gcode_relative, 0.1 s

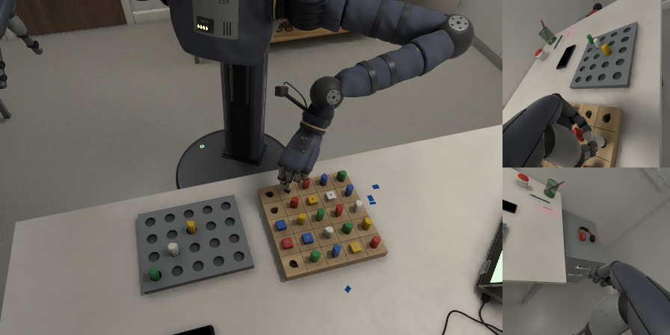R 475 -294 1062, 0 0 -100, 100 0 0, 96, tips 15 -12 123, 21 106 124, 4 106 125, -13 107 122, -28 104 102. L 398 280 815, 0 0 -100, -96 28 0, 4, tips 15 -34 124, 16 -61 125, 6 -45 63, -10 -43 56, -22 -42 51. Camera 944 346 1526, -60 -18 -78, -30 96 1

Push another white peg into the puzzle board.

T2 G91 G1 X0.0 Y1.0 Z-1.9 A-0.2 B-1.1 C0.5 S0.0
